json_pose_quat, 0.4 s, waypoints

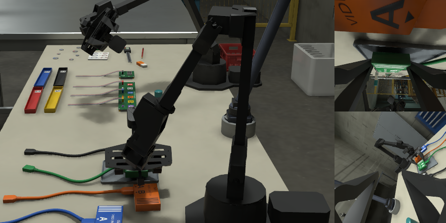R 378 -60 264, -48 88 0, 53 29 -79, 42. L 279 290 29, 11 -74 -67, 99 13 1, 55. Camera 191 1397 618, 1 -93 -37, -100 -2 1
{"right": {"position": [0.378, -0.060, 0.264], "rotation": [0.706, -0.592, -0.386, -0.054], "gripper": 0.042}, "left": {"position": [0.279, 0.290, 0.029], "rotation": [0.310, 0.602, 0.686, -0.265], "gripper": 0.055}}

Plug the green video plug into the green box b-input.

{"left": {"position": [0.279, 0.290, 0.022], "rotation": [0.309, 0.603, 0.686, -0.265], "gripper": 0.045}}
